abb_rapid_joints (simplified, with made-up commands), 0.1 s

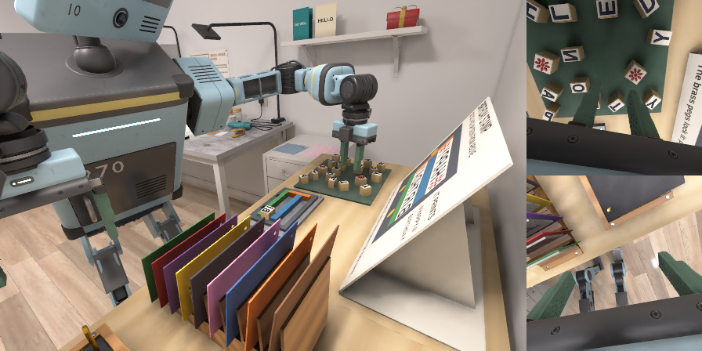R joints 134 43 -85 123 105 -96 82, 406 -158 161, -1 0 -100, 0 -100 0, 110. L joints -8 97 37 104 96 -87 103, 428 512 76, -2 -1 -100, 100 -9 -2, 35. Torso joints 340. Base. Camera 785 -124 366, -70 59 -41, 67 74 -7
T_ROB_R: MoveAbsJ [133.9,42.7,-85.4,123.1,105.0,-95.9,81.6], v10, fine, tool0;
T_ROB_R: g_MoveTo 110.0;
T_ROB_L: MoveAbsJ [-7.5,97.1,36.7,103.8,95.6,-87.0,102.5], v10, fine, tool0;
T_ROB_L: g_MoveTo 35.0;
Set_torso [340.4];
Set_base [0.0,0.0,0.0];

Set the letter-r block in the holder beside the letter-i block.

T_ROB_L: MoveAbsJ [-7.2,97.3,35.3,95.5,95.8,-86.2,120.3], v400, fine, tool0;
